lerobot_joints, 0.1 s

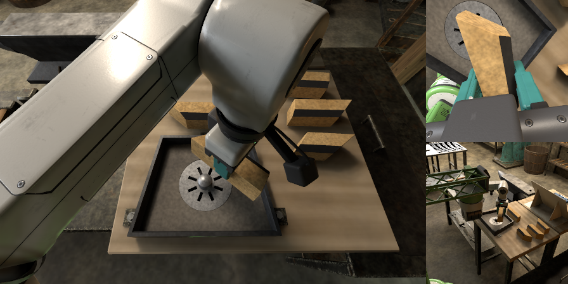R joints -88 82 85 119 -85 -98 -87, 648 181 993, 0 2 -100, 83 -55 -1, 47. Torso joints 421. Base. Head 6 62. Camera 506 202 1323, 47 5 -88, 11 -99 0
{"j1.pos": -88.1, "j2.pos": 82.4, "j3.pos": 85.1, "j4.pos": 119.2, "j5.pos": -84.7, "j6.pos": -98.2, "j7.pos": -86.8, "grip.pos": 50, "t1.pos": 421.0, "forward.pos": 0.0, "left.pos": 0.0, "turn_left.pos": 0.0, "pan.pos": 6.1, "tilt.pos": 62.1}

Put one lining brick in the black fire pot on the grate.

{"j1.pos": -90.5, "j2.pos": 82.0, "j3.pos": 85.1, "j4.pos": 122.9, "j5.pos": -85.2, "j6.pos": -98.7, "j7.pos": -97.1, "grip.pos": 41, "t1.pos": 421.4, "forward.pos": 0.0, "left.pos": 0.0, "turn_left.pos": 0.0, "pan.pos": 6.1, "tilt.pos": 62.0}
